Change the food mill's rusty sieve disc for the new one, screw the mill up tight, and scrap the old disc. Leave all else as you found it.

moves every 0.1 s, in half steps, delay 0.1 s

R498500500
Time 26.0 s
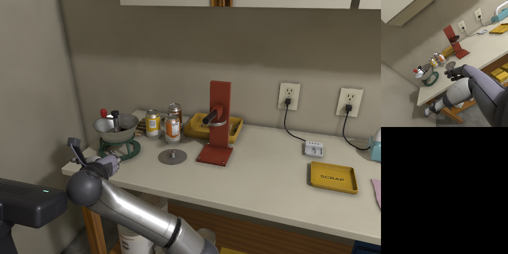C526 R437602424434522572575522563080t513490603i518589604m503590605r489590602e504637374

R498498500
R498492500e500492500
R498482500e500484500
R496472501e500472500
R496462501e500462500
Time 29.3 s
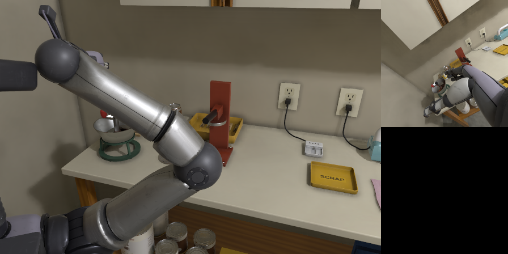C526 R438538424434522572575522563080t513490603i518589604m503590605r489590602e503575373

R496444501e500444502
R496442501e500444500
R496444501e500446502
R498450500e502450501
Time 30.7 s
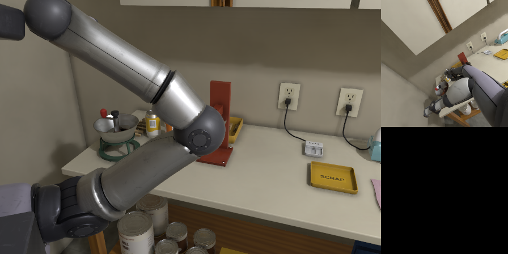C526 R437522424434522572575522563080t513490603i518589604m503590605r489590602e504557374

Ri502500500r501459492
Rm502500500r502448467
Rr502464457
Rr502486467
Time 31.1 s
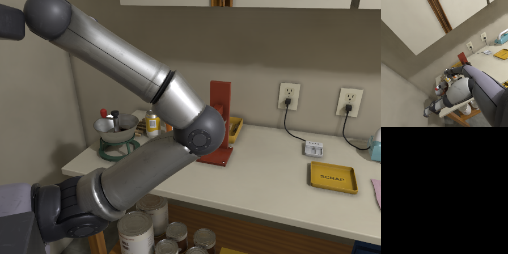C526 R437522424434522572575522563080t513490603i520589604m505590605r491539582e504557374

hold
Rr500499494
R498498500r500500496
R504494501503500503500
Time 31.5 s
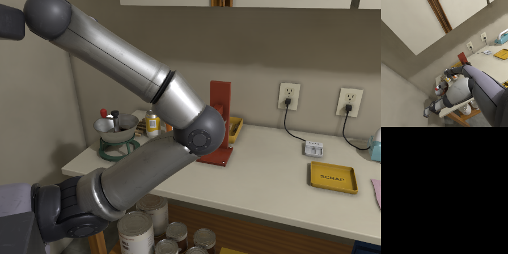C526 R437522424434522572575522563080t513489603i520589604m505590605r492533558e504557374

R517486504508500508500
R524482506511500512500e515524519
R520486505
R512492505
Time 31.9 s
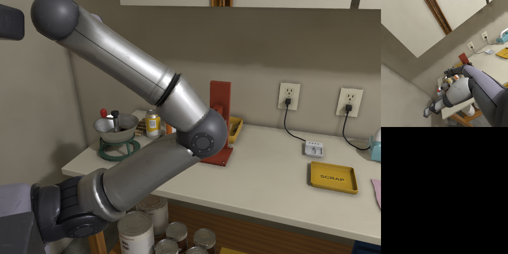C526 R440520424433516572574523563080t513489603i520589604m505590605r492534556e505559375

hold
hold
hold
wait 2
R496498501
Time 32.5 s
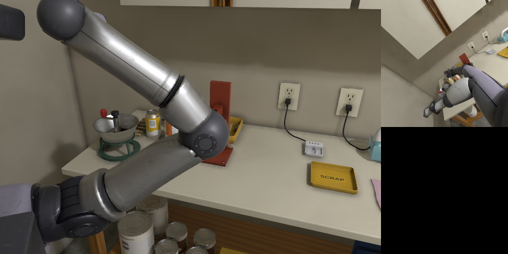C526 R442519425433514573574523564080t513489603i520589604m505590605r492534556e506561376

R494498500
hold
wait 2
R498508525500498506500
R502518551498494515500
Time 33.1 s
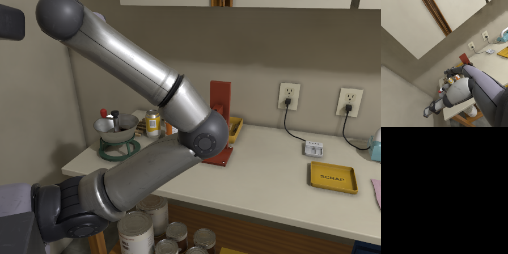C526 R441519425433514573574523564080t513489603i520589604m505590605r492534556e506560376

R509536593498490532500
R516552624497484546500
R522570645498480560500
R523580651499478572500
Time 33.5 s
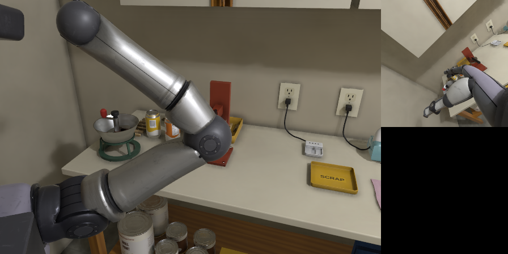C526 R442522433429508570569531566080t513489603i520589604m505590605r492534556e509567383

R529584641502480582500
R537582625506482589500
R551574605510486597500e498680533
R565566589514488599500
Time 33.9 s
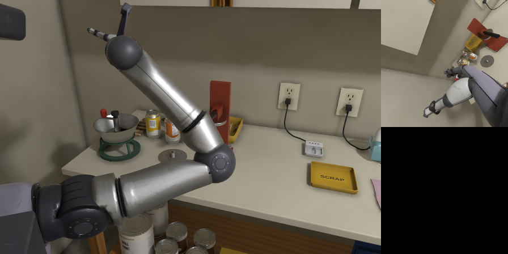C526 R446533456424479562544553572080t513489603i520589604m505590605r492534556e513591395

R584558574517494601500
R601552559519500600500
R615550548523504599500
R627548537525508599500
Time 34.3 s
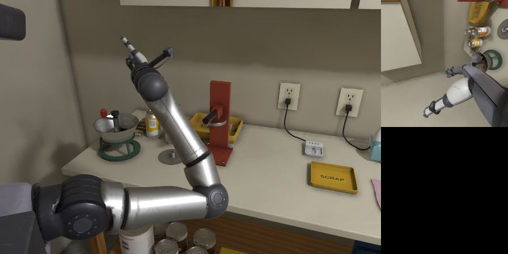C526 R460543472449433553502561579080t513489603i520589604m505590605r492534556e509618397

R637548530527512599500
R642550524527516599500
R642552523527518599500
R638552523527516599500
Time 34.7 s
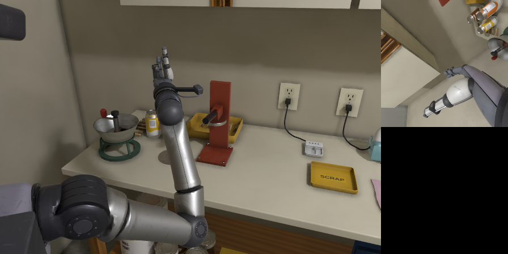C526 R483550477495410544477544587080t513489603i520589604m505590605r492534556e496641398

R627546528527514600500
R613540534527510600500
R597528542527504600500
R582516548527500600500
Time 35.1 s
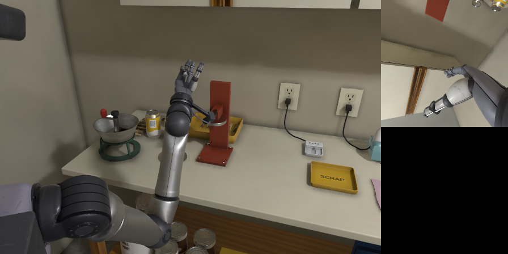C526 R507558481547417529468515594080t513489603i520589604m506590605r492534556e471651411

R568504551527494599500e350392620
R556496552528490596500
R546492552530486596500
R538492554530482598500
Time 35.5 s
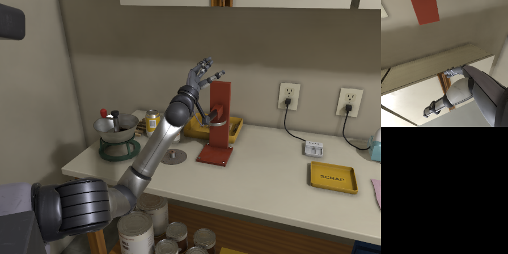C526 R521561488584449520467483593080t513489603i520589604m506590605r492534556e447638430

R528498555530480598500
R518508557530480598500e431316529
R507520560530480596500
R493530564528480594500
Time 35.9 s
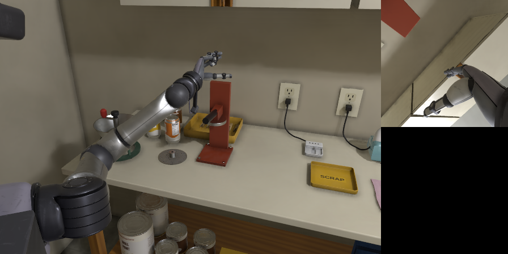C526 R527563497597494524476453585080t513489603i520589604m506590605r492534556e431610440

R472538571528478594500
R451542576526476595500
R429544579523476593500
R409542582522476589500
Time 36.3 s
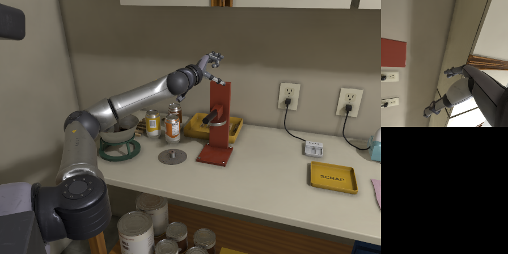C526 R525571509585538537497433575080t513489603i520589604m506590605r492534556e427584438

R388538581519476584500e517380452
R373536579516474582500e525396453
R360532574514474581500
R351530566512474580500
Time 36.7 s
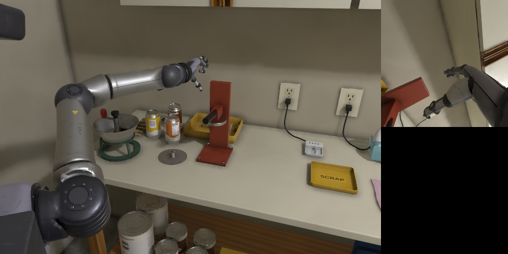C526 R508579522553567552522430568080t513489603i520589604m506590605r492534556e428565431

R343530557509474578500
R338530546507472577500
R334532535502470576500
R329534524498468577500
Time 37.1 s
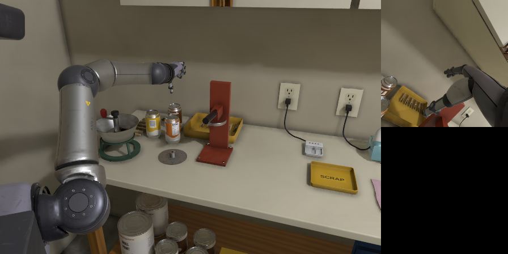C526 R484585533514579560541440569080t513489603i520589604m506590605r492534556e437552424

R323534511496466575500
R319530500494464576500
R315528486490462575500
R315522476488460575500
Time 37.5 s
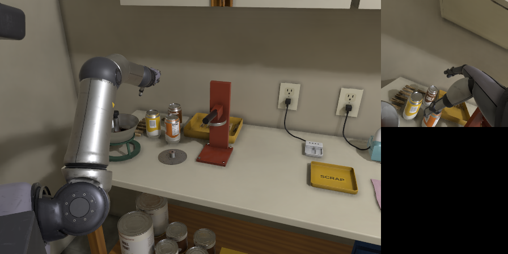C526 R455591536471577557549460578080t513489603i520589604m505590605r492534556e452548421

R322516464488460575500
R328512454486460576500
R334512444482462577500
R341514439479464580500
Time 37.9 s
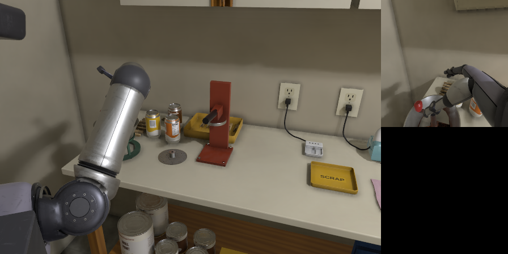C526 R429594532436563545544482588080t513489603i520589604m506590605r492534556e467554423

R356516435475466580500
R370522433471470581500
R392528432466474579500
R413534433463476573500
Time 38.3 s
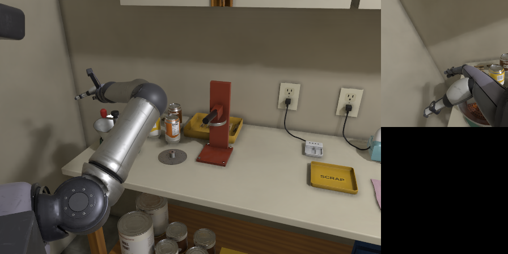C526 R400595521407528521525512596080t513489603i520589604m506590605r492534556e476567428

R442536434465478558500
R474532436474476537500
R510514442500472498500e549600488
R535492448524468463500
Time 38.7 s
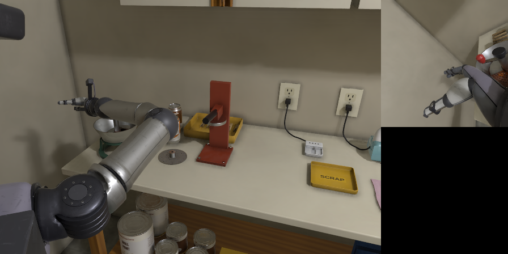C526 R389599511400498506505536593080t513489603i520589604m506590605r492534556e482586432

R543478450539464435500
R538474447542460420500
R522480441534460411500
R510488434520466406500e489442497
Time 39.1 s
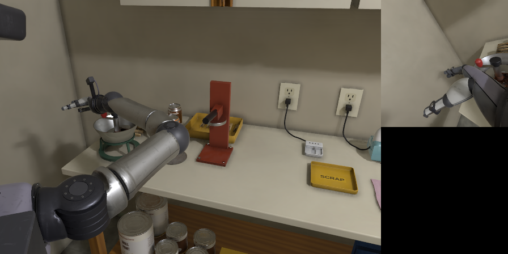C526 R395598503404525490495521598080t513489603i520589604m506590605r492534556e488591428

R497496429506480402500e470428503
R490500426496496400500e452418508
R489500433493516405500
R491496440495534413500
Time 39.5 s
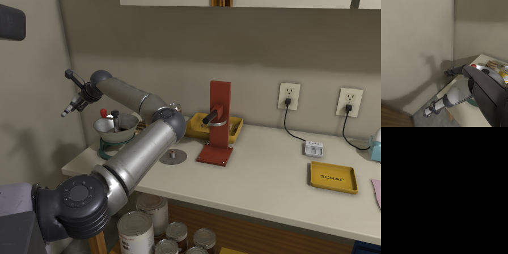C526 R396599491431570481490518598080t513489603i520589604m506590605r492534556e485580428

R494492450502548425500
R494488458509554438500
R496486466515554453500
R496484474518548465500e443450494
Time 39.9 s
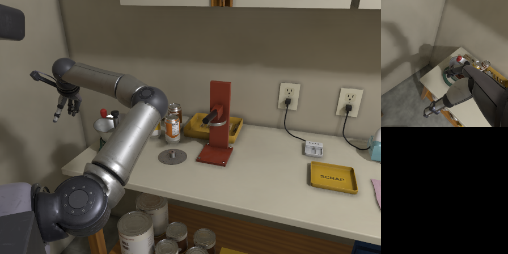C526 R396599483464593491519517597080t513489603i520589604m506590605r492534556e474566428

R497486480518538475500e456466497
R497490486515526484500
R498492492510516491500
hold
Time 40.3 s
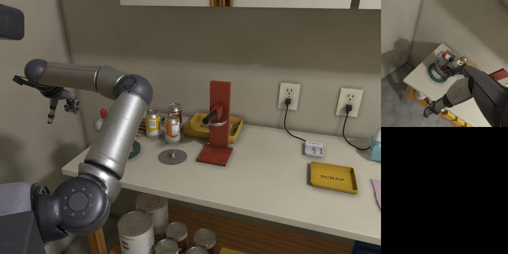C526 R396597481479598507542503590080t513489603i520589604m506590605r492534556e466560428

R497498497
hold
hold
hold
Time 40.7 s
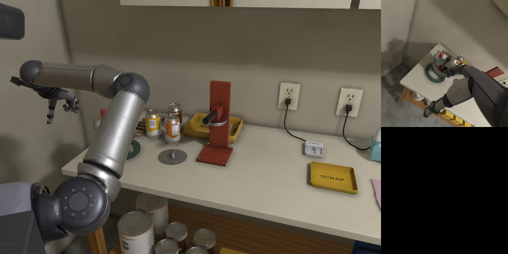C526 R396596480481598509546500589080t513489603i520589604m506590605r492534556e465559427

hold
hold
R499500494
hold
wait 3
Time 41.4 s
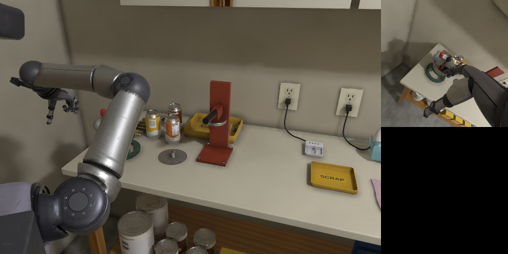C526 R396597480481598509546500589080t513489603i520589604m506590605r492534556e465559427

B502497500
B507489500
B514478500
B522467500
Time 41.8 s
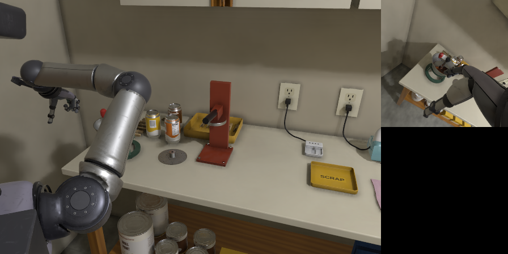C526 R397596481481598510546500589080t513489603i520589604m506590605r492534556e466559429

B528459500
B532452500
R500500502 B534449500
B535448500
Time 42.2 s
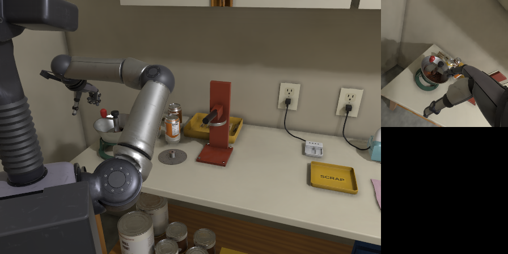C526 R410597497481598509546500589080t513489603i520589604m506590605r492534556e479559444

B533451500
B529456500
B524464500
B518474500
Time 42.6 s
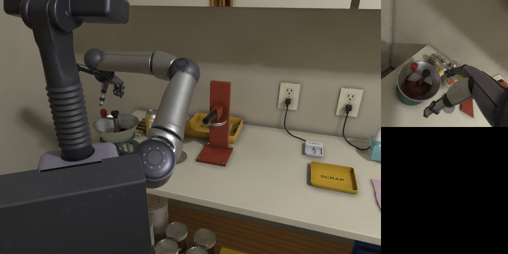C526 R428597519481598509546501589080t513489603i520589604m506590605r492534556e495559464

B510485500
hold
hold
hold
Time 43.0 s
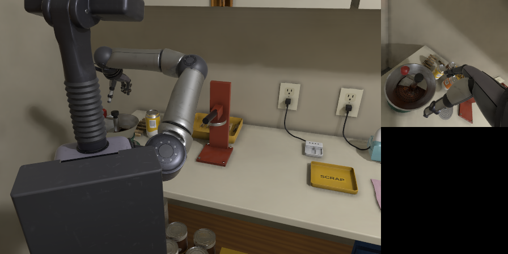C526 R432597523481598509546501589080t513489603i520589604m506590605r492534556e501558471

hold
hold
hold
hold
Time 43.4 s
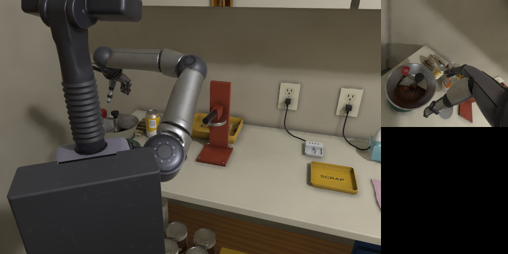C526 R432597523481598509546501589080t513489603i520589604m506590605r492534556e501559471

hold
R490504509500508498500t500507501i500490501m500493500
R485510522497516497500t500512501i500485501m500488500
R476516535494526493500t500512501i500487500m500488500
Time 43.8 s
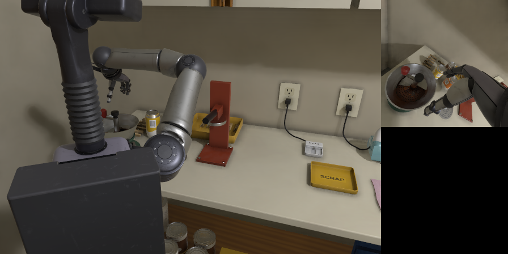C526 R432597524481598510547500588077t513494604i520582605m505585605r492534556e500559471

R469522543492534492500t500512500i500489500m500488500
R466526546491540490500t500512500m500488500
R468530545491542490500t500506500i500495500m500490500
R470530538491544490500t500505500i500495500m500495500
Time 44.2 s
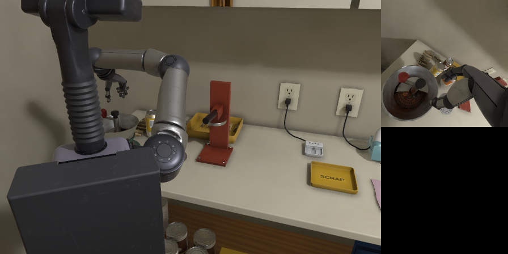C526 R428601531487599508563502578048t513509605i520569606m505570605r492534556e488559473

R475528533491542490500t500499500i501500500m500499500
R479526524492540492500t500511499i500495500m500495499r500500499
R484524518494536491500t500502500i500499500m500498500r499500500
R488522511494532493500t501512499i499493499m500494499r500500499
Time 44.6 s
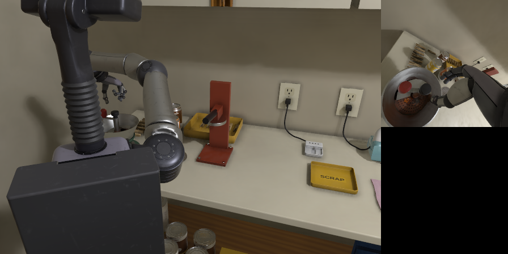C526 R424605536494600504579502561037t513515604i520565605m505564605r492534555e472563475

R492520508494528493500t500498500i500501500m500501500r500500501
R493518506495524495500r500500501
R495516503495522495500
R496512501497518495500i500501500
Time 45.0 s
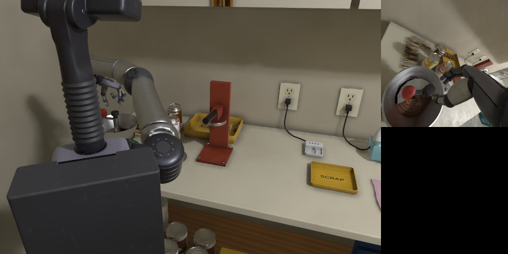C526 R423609538498600501588501548037t513515604i520565605m505564605r492534556e461569476

R498510499497516497500r500500499
hold
R500502498500506498500
hold
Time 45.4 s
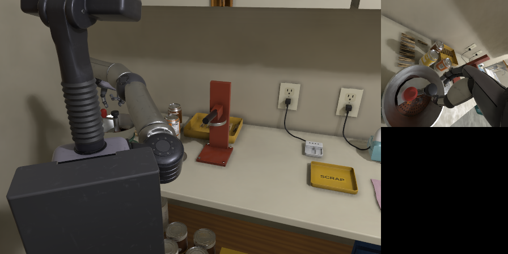C526 R423611538500600500591500541038t513514604i520565605m505565605r492534555e455573475

hold
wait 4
R501496498
hold
hold
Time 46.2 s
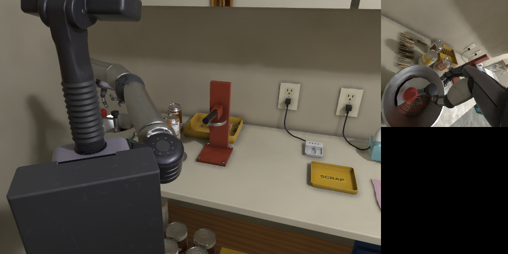C526 R423611538500600500591500540038t513514604i520565605m505565605r492534555e454573475

hold
R500498498
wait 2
R500510500
R502520501
R502530501
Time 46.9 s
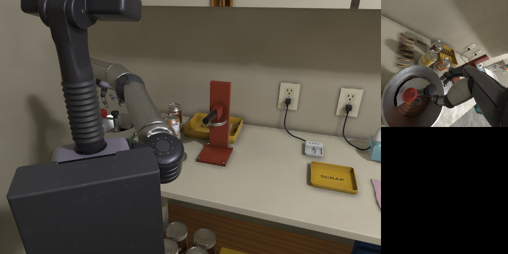C526 R423611538500600500591500540038t513514604i520565605m505565605r492534555e455573475

R502534500e513514511
R500532498
R500526498
R500518498
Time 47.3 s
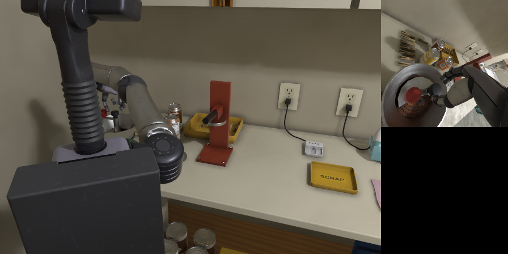C526 R423616539500600500591500540038t513514604i520565605m505565605r492534555e456575476

hold
hold
hold
hold
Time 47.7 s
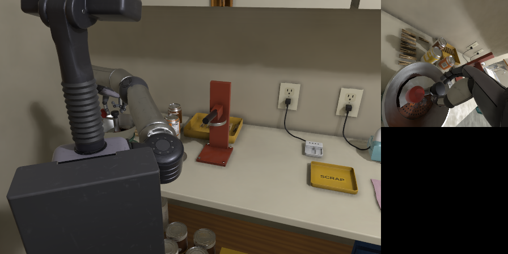C526 R423618539500600500591500540038t513514604i520565605m505565605r492534555e457576477

Rt500505500i500495500m500496500
hold
Rt500505500i500495500m500496500
Rt500499500i500495500m500496500
Ri500495500m500496500
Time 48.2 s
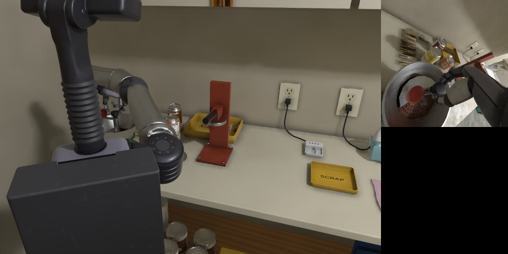C526 R423618539500600500591500540030t513517604i520560605m505560605r492534555e457576477

Ri500495500m500496500
Ri500499500m500496500
Rt500502500i500499500m499500500
Rt501514497i499493498m500495498r500500499
Rt502526493i498487496m500490496r500500498
Rt503532489i498484494m500485494r500500497
Rt503530489i498484494
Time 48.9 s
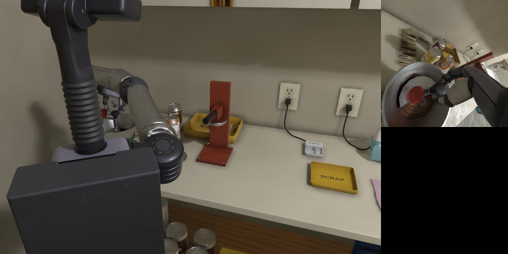C526 R423619539500600500591500540025t513518604i520555605m505556605r492534554e457576477

R500498498500496500500t503531489i498482494m499484494r500500498
R500498498500492500500t503531488m499484493r500500498
R500498498500482500500i497483494r500500498
R499498496500470500500
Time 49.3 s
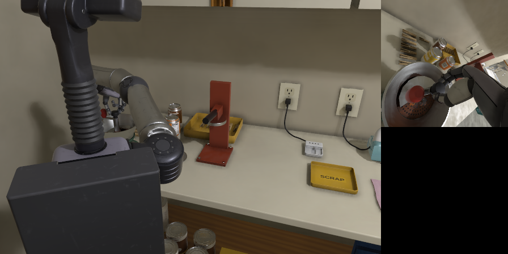C526 R423618539500600500591500542023t513519604i521554605m506556605r492534551e457576477

R500498498500456500500t503531488r500501498
R498498499500442500500e566472508
R498498499500430502500
R496498499500420502500t497531488m499487494r500501498
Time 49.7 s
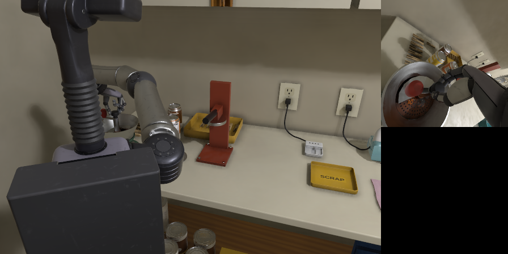C526 R424618539501600500583500556023t516519604i521554605m506555605r492534549e464572478

R496498499500416502500
R496498499500416500500t492531488e581486501
R495498497500432500500
R495498497502456500500t491531488r500501500
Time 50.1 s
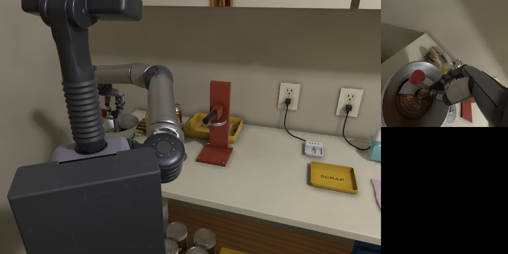C526 R424619539500600500554500584022t521519604i520555605m504553604r491535547e477568479

hold
R499498496500492500500
R501498498
hold
